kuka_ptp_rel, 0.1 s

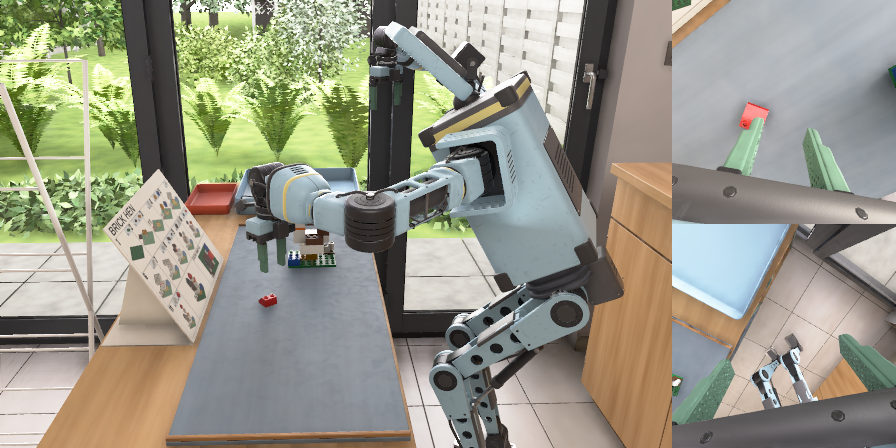R joints 153 55 -87 99 -67 115 -109, 459 -320 1111, 0 0 -100, -38 -93 0, 110. L joints 107 72 -73 102 86 -93 8, 485 438 852, 0 0 -100, -36 -93 0, 43. Torso joints 337. Base. Camera -136 1547 1446, 36 -86 -36, -92 -38 0

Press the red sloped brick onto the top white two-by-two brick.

L: PTP_REL {A1 -1.24, A2 0.93, A3 -0.24, A4 -1.22, A5 -0.18, A6 1.60, A7 -4.74}
